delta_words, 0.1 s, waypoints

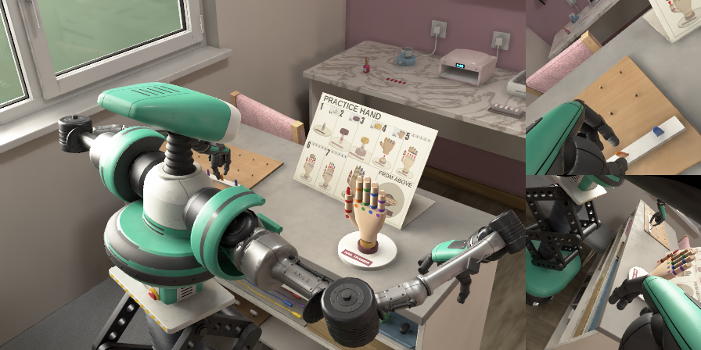R 337 862 913, 1 100 1, -70 0 71, 65, tips 15 7 124, 24 87 126, 7 87 125, -10 41 66, -21 39 60. L -183 996 1635, 0 100 0, -59 0 -81, 7, tips 15 -31 124, 15 -63 125, 7 -44 74, -10 -40 66, -22 -39 60. Base. Camera 1037, -3 52 85, 100 5 0

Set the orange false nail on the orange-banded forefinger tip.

R right 0 tipaway 0 close 1t500500500i500500500m500500500r500500499l500501499 L right 0 close 2t500498500i500503500m500500499r500500500l500500500 B500500500
